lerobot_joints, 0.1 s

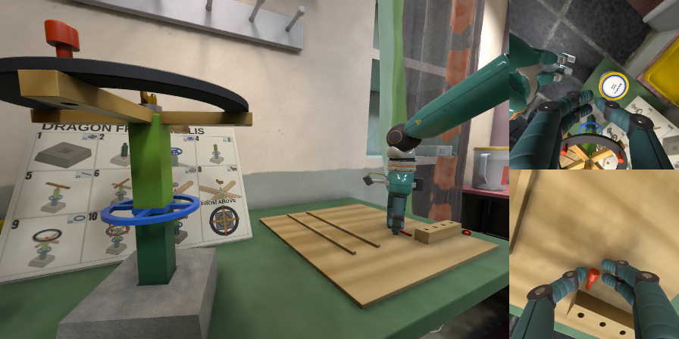R joints 69 110 -94 83 -63 59 -125, 308 -662 26, 1 0 -100, 26 -97 0, 21, tips 0 -19 146, 12 18 147, -12 19 146. L joints 154 65 -111 99 -43 91 70, 386 154 373, 0 0 -100, 96 28 0, 3, tips 0 11 145, 12 -9 146, -12 -9 146. Torso joints 471. Base. Head -40 6. Camera 178 -59 230, 76 -64 -10, -64 -76 0
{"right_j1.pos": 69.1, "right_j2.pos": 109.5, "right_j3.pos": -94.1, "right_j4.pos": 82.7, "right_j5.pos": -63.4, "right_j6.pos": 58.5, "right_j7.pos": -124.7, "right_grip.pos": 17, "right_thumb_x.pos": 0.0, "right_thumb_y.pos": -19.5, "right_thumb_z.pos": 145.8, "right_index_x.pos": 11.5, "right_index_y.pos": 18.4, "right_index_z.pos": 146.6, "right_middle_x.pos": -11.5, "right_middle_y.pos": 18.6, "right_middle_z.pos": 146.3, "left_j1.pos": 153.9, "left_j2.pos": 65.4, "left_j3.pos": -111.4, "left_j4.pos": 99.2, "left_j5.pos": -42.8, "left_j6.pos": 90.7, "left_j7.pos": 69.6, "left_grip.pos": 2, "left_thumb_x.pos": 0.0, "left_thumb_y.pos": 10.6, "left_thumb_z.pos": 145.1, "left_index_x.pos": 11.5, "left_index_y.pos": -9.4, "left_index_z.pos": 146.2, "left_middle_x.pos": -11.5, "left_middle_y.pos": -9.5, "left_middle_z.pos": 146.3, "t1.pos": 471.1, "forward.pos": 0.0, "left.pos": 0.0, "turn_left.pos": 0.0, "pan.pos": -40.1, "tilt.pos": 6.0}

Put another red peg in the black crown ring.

{"right_j1.pos": 69.0, "right_j2.pos": 109.5, "right_j3.pos": -94.1, "right_j4.pos": 82.7, "right_j5.pos": -63.4, "right_j6.pos": 58.5, "right_j7.pos": -124.6, "right_grip.pos": 9, "right_thumb_x.pos": 0.0, "right_thumb_y.pos": -13.5, "right_thumb_z.pos": 145.8, "right_index_x.pos": 11.5, "right_index_y.pos": 13.5, "right_index_z.pos": 146.6, "right_middle_x.pos": -11.5, "right_middle_y.pos": 14.7, "right_middle_z.pos": 146.3, "left_j1.pos": 153.9, "left_j2.pos": 65.4, "left_j3.pos": -111.4, "left_j4.pos": 99.2, "left_j5.pos": -42.8, "left_j6.pos": 90.7, "left_j7.pos": 69.6, "left_grip.pos": 2, "left_thumb_x.pos": 0.0, "left_thumb_y.pos": 10.9, "left_thumb_z.pos": 145.2, "left_index_x.pos": 11.5, "left_index_y.pos": -8.8, "left_index_z.pos": 146.1, "left_middle_x.pos": -11.5, "left_middle_y.pos": -10.3, "left_middle_z.pos": 146.2, "t1.pos": 471.1, "forward.pos": 0.0, "left.pos": -0.2, "turn_left.pos": 0.0, "pan.pos": -40.1, "tilt.pos": 6.0}
